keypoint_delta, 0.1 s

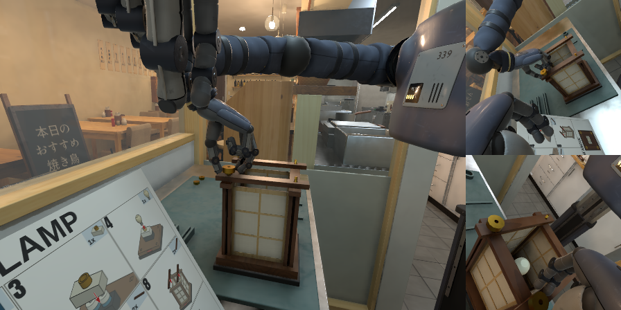R -4 140 463, 0 100 -1, 96 0 29, 28, tips 15 25 124, 24 68 126, 6 68 126, -10 40 66, -21 39 59. L -31 -4 152, 0 100 0, -5 0 -100, 20, tips 15 -29 124, 24 -65 125, 6 -64 125, -10 -40 66, -21 -39 60. Base. Camera 380, 1 24 97, 100 -2 0

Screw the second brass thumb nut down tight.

R501500500508501503489501497t500505500i500493500m500494500r500500499l500500500 L500500500500500496500500505t500500500i500500500m500500500r500500499l501500499 B500500500
